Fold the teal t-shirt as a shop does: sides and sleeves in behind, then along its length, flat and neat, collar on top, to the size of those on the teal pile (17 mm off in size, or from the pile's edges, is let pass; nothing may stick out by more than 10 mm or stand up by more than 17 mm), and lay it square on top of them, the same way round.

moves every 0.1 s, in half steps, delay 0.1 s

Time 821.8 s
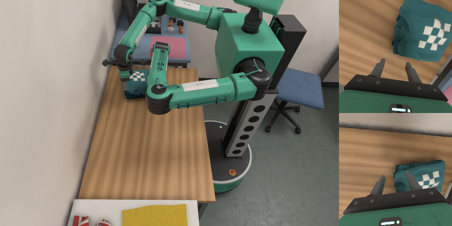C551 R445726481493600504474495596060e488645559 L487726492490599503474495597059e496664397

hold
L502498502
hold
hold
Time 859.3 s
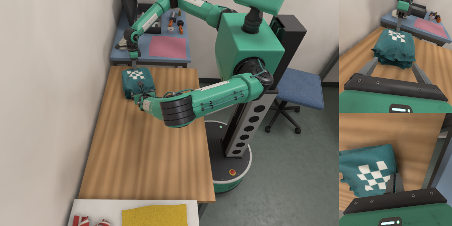C551 R453741535505598483474518595004e510657610 L467732474477547585596500526100e511643366

R502502502
R500500504500500500516
R500500508502500502500
R500498508504500502510
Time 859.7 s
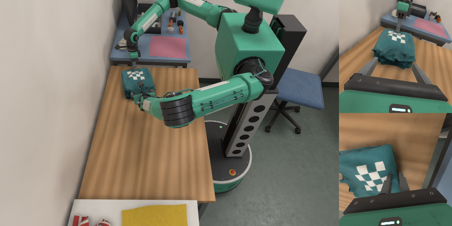C551 R452742535505598483474518595021e510656610 L467732474477547585596500526100e511643366

R500498510506500502500
R500498508508500502500
R500498506506500502500
hold
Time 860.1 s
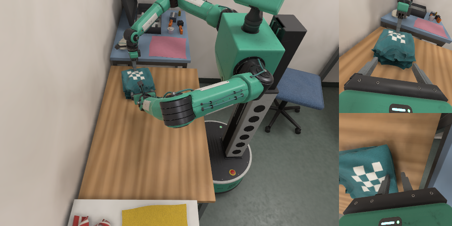C551 R452742538503599487474514596032e510655610 L467732474477547585596500526100e511643366

hold
hold
R502490500 L504496502498496498500
R502480500502500500500 L506492504494492496495
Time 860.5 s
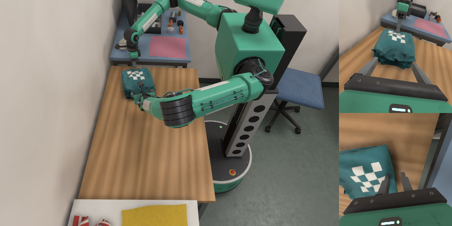C551 R452742538503599488474513596032e510655609 L467732474476548585596500527100e511643366

R502468498 L510488506488486494500
R502462498504500502503 L512486508486482494495e536606439
R502460500504500502503e498494496 L514486504484480493500e540624445
R502462498e498482496 L512486502482476493496e523592473
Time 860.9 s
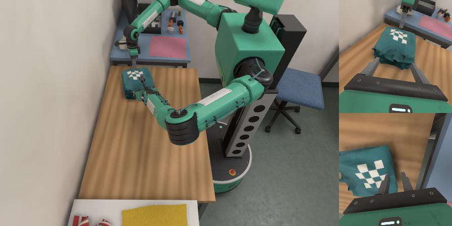C551 R452736538502599490474510596035e510653610 L468730475470556577593499537091e515654357

R502470500502500500500 L510484506482474493500e504552500
R502480500504500500500 L508488508484474491497e490526514
R502484494 L510490508486474488500
R500484486504500500500 L512492508488474486496
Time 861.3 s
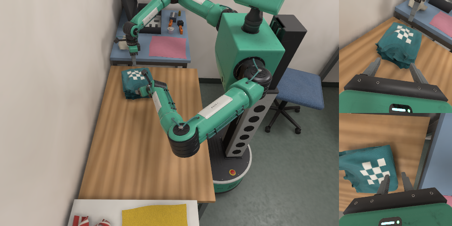C551 R452730538502600492474508596035e510649610 L470727476461567563584498554084e518668355

R499486478504500502503 L514492510488474486500
R499486474 L514492510488472486496
R499486468502500500500 L514494512488472486500
R497488466502500500500 L514494512488474486496
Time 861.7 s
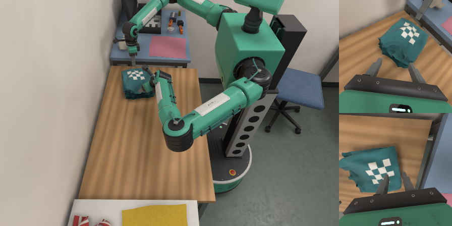C551 R451728534502600494474506596038e508648606 L472726477458575551573496568076e513668361

R497488460504500500500 L514494512488474486500
R499490458 L516494511488474486497
R498490454502500500503 L516496511490474486500
R498492454502500502500 L516496511490472486496e472484549
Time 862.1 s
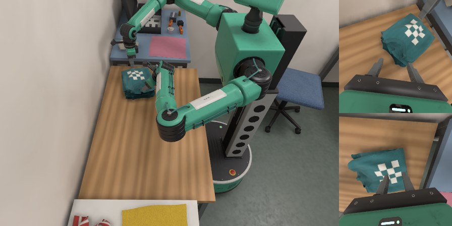C551 R450726525502600496474504597039e504646600 L475725480458584534557495582069e507667370

R498492454504500502500 L514496512488472486500
R498492452 L514496514488474486496
R498494454502500500500 L514496514487474484500
R498496454502500500500 L512498512489474484497
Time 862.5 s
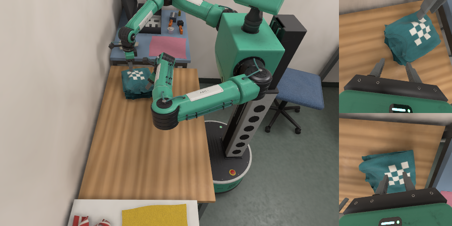C551 R449725515502600499474502597041e499645593 L478725483462590519539497592061e502664380

R500498456504500500500 L510498512492472486500
R500498456 L510500514494472486496
R500498456502500502500e482496457 L511498516498472486500
R502498456502500502503 L509500516502472486497
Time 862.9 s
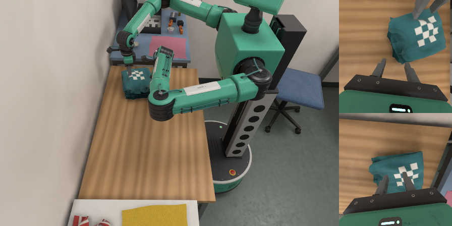C551 R449724506502600501474500597041e495645584 L480725486470595507519499598054e498664390

R504498454 L507500516502472486500
R504498452 L507500516502470486497
R504500452502500500500 L505500520502470486500
R506502452 L503502520504472486497e495508524
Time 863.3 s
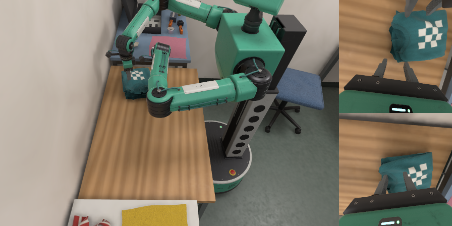C551 R449725497501600502474499597044e492645576 L481725490479598502498497600048e496666396

R506502452502500502500 L501500518504474486500
R506502456 L500500514502476488500
R505500464 L502500514502480490500
R505500474 L502502510502484494500
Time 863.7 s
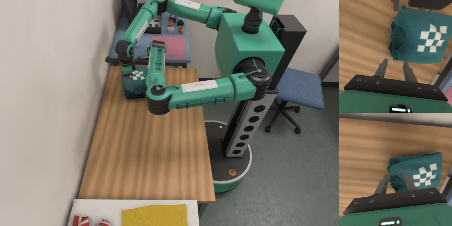C551 R450725487501600503474497597044e489645567 L481726494488599501479497598045e496667401

R504500486 L502500506
L502498502500498500500
R502498498502500500500
R502498500
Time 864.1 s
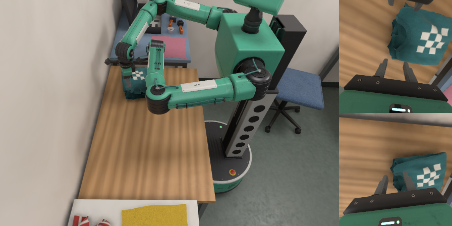C551 R450726485501600503474497597044e489646564 L481726495490600501474497597045e495669403

L500498500500500500500
hold
L502500500
R504502502498500500500 L502504502498500500500
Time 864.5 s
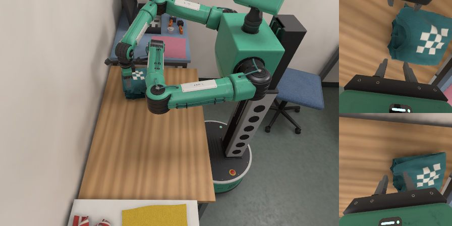C551 R450726485501600504474496597044e489646564 L481726495491600501474497596045e495669403

R504508502496500498500 L500512506498500498497
R506514502494500498500 L498518512496500498500
R506520502492500496500 L498524514494500496500
R506524502492500496500 L498528512494500496500
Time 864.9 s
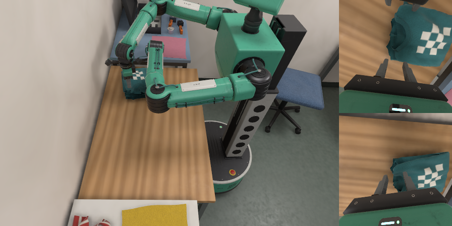C551 R451728485502600501474500597044e489647565 L480729496492600499474499597042e495670405

R506528502492500496500 L500532508494500496500
R504530500 L500532504
R502532498 L502532500498500500500
R502532498498500500500 L502530498
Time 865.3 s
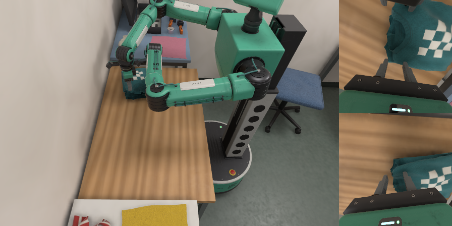C551 R451733486504600496474505597044e489652568 L480735498494600495474503596042e495673410

R502530500 L502528498
R502524500500500500500 L502522500
R504518500 L502516500
R502510500 L502508500
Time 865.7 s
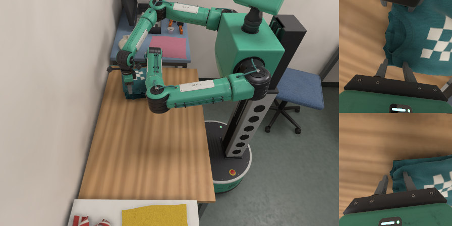C551 R451740485505600496474505596044e488656567 L480742498494600495474504596042e495676410

hold
hold
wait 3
L502498496
hold
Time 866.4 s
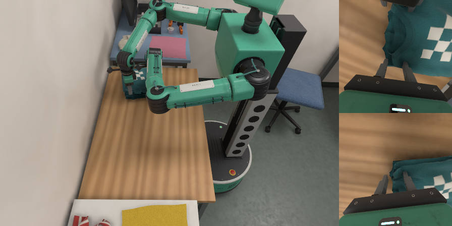C551 R451741486505600496474505596043e488656567 L480742498494600495474504596042e495677410

hold
hold
R502498500494500498495 L502498500498500500496
R502496502488500496491 L500498502498500500492
R500496504486500496500 L500498504498500500500
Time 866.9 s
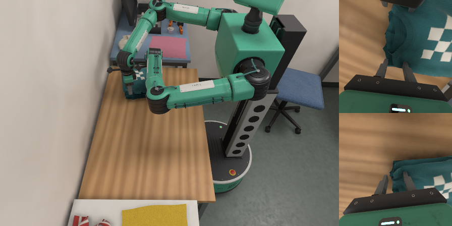C551 R451741485505600495474507596038e488657568 L480742498494600494474504596038e495677410

R500496504486500496494 L500498504498500500494
R500496506488500496500 L502498504e498494510
R500496506488500496490 L500498506500500500490
R500496508488500498500 L500498508500500500490
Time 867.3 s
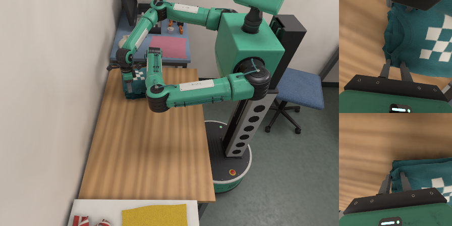C551 R451741487508599485474517595028e490659573 L480742499494600493474505596028e495676412

R500498508488500498500 L500498508
R500498506 L500498506
hold
hold
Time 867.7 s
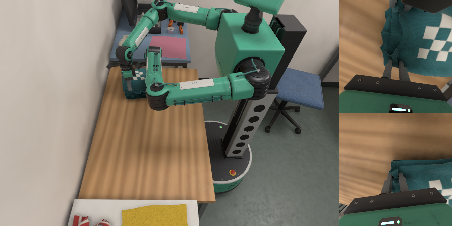C551 R450740488509597477475524594019e491661578 L479742500494600493474506596018e495676414

R502498498500500500500
hold
hold
hold
hold
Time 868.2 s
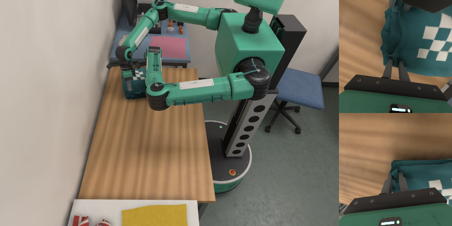C551 R450740488509597477475524594019e491661578 L479742500494600493474506596018e495676414

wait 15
R502500502504500500492 L500498502500500500492
R500500506508500502491 L500498506500500500491
R500500508512500504492 L500500508502500500494
R500500508512500504495 L500500508504500502500
R500502504508500502500
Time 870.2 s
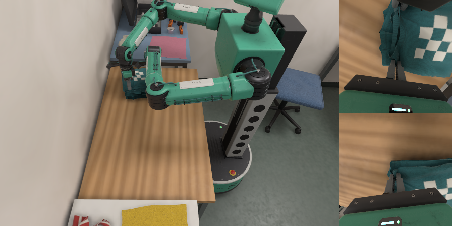C551 R450740489509598481475521594006e491660576 L479742501495600493474506596004e495676415

R500500502504500502500 L502498500502500500500
R502498500504500502500e496492488 L502498498502500500500
R502496500506500502500 L502496498504500500500
R502494498510500504490 L502494498504500502500
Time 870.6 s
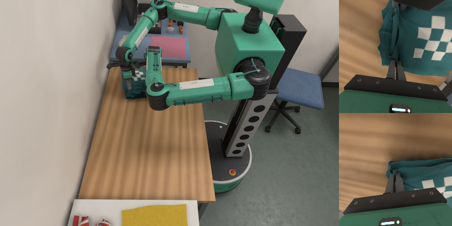C551 R450740490507599486474515595004e490658575 L479742502494600495474503596004e495676414

R502494498514500504500 L502492498506500502500
R500490496516500503500 L502490500508500502500
R500490496516500505500 L502490498508500502500
R502490498516500505500 L504490498508500502500
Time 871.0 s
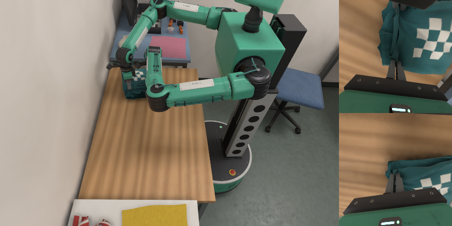C551 R450739490505600495474506596004e489655571 L479741502493600499474499597004e495676412

R502490498516500505500 L504490498506500502500
R502492498512500504500 L502492500506500502500
R502494498508500502500 L502494500
R502496500
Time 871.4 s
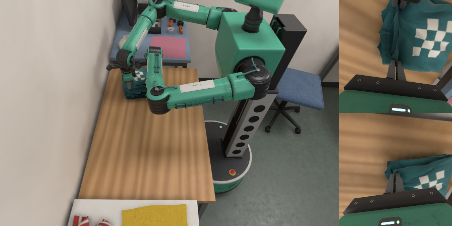C551 R450738489502600505474495596003e488652565 L479739502492600504474494596004e496677409

R502496500502500500500
hold
hold
R502498498502500502500 L502498498502500500500
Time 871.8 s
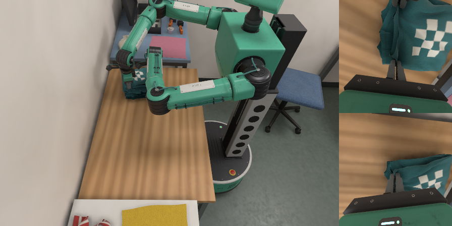C551 R450737490502600507474494596003e488651564 L479739502492600504474493596004e496677408

R500498496504500502500 L502498498504500502500
R500498496506500502500 L504498496506500502500
R500498496506500502500 L504498496506500502500
R498498494508500502500 L504498496508500502500
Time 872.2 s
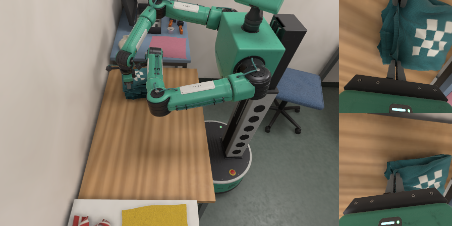C551 R449738489501599510474491596003e488651563 L479739501491599507474490596004e496677407

R498498494508500502500 L504498496508500502500
R498496494508500504500 L502498494508500502500
R498496496508500504500 L502498494508500502500
R498498496508500502500 L504498496508500502500
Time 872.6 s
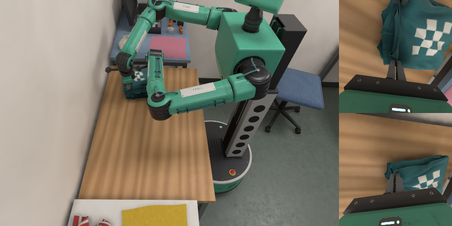C551 R448737488499599515474485595003e487650559 L479739500489599513474485595004e497678403

R498498496508500502500 L504498496508500502500
R500498496506500502500 L504498498506500502500
R500498496504500502500 L504498498504500502500
hold
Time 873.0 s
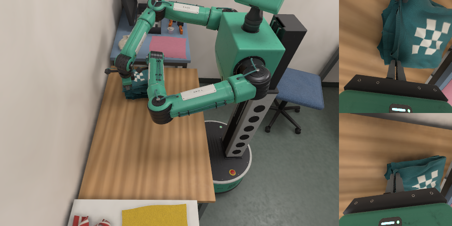C551 R448737487499598520475480595003e487650555 L479739499488598517474480595004e498680399

hold
hold
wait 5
R504496500502500502500 L502498500502500500500
R506498502
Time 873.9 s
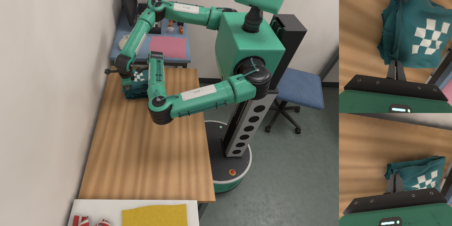C551 R448737487498598521475480595003e487650554 L479739499488598518474479594004e498680399

R508498502504500502500 L502498498504500502500
R508498502506500502500 L502500500506502502500
R508498500508500502500 L502500500508502502500
R508502500508500502500 L504500500508500502500
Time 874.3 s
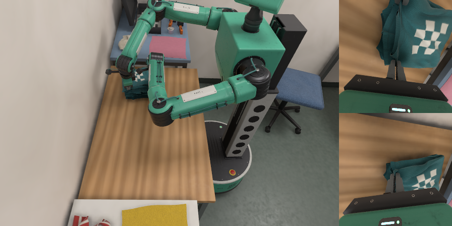C551 R449737488497597523475477594003e487649553 L479739499487597521475477594004e499681397

R508504500508500502500 L504502498508500502500
R508504500508500502500 L502504498506500502500
R506502500506500502500 L500504500506500502500
R504502500504500502500 L502502502
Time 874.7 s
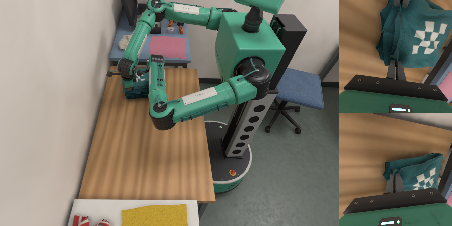C551 R450738488496596529475471593003e486649550 L479740499486596526475471593004e500683394

L502502500
L502500500502500500500
hold
hold
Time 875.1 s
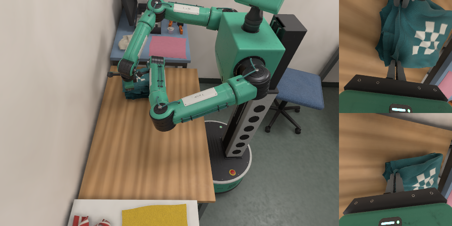C551 R450739488495595530475469592003e486649549 L479741499486595528475469592004e501684393

hold
hold
L502498502
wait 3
R502496502 L502496502
R500494502 L502494502
R500490502 L502490502
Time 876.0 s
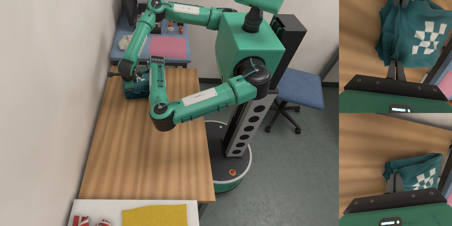C551 R450739488496595530475469592003e486649550 L479740499486595528475469592004e501684393

R500488502 L502490500
R500486502 L500488502
R500486502 L500488502e494488502
R500486502e502492496 L500488502
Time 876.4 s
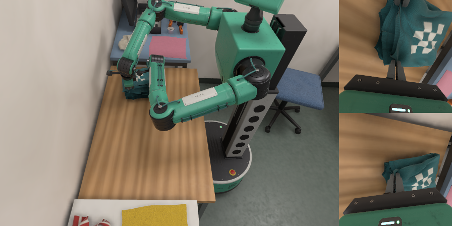C551 R450736488495595530475470592003e486648550 L479738500486595528475469592004e500683393

R500486502e502490496 L500488502
R500486500e500496496 L500488502
R502492502 L502492500
L502496500
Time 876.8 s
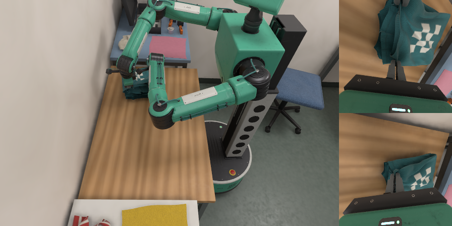C551 R449734488495595530475470592003e487646550 L479736500486595528475469592004e499681394

hold
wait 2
R504498500
R506498502 L502500500
R510500502
